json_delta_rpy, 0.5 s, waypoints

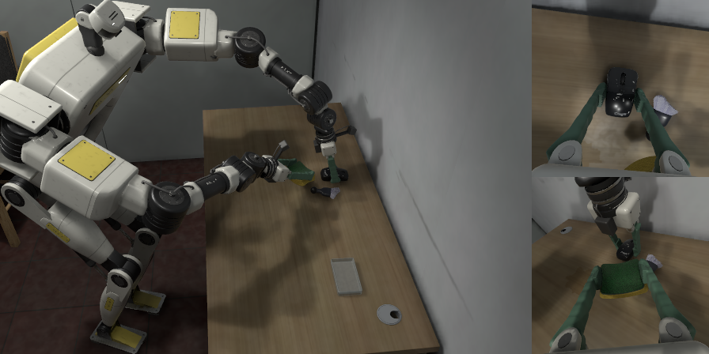R 689 210 93, 50 72 -48, 82 -58 -1, 72. L 791 311 21, 23 8 -97, 31 -95 0, 54. Camera 937 -1136 1204, -20 74 -64, 96 27 0

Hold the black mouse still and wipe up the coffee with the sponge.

{"right": {"position": {"x": 77.4, "y": -124.2, "z": 3.6}, "rotation": {"roll": -2.0, "pitch": 1.5, "yaw": -12.2}, "grip": 0.57}, "left": {"position": {"x": -0.2, "y": 0.0, "z": -2.0}, "rotation": {"roll": 0.0, "pitch": 0.1, "yaw": 0.0}, "grip": 0.41}}
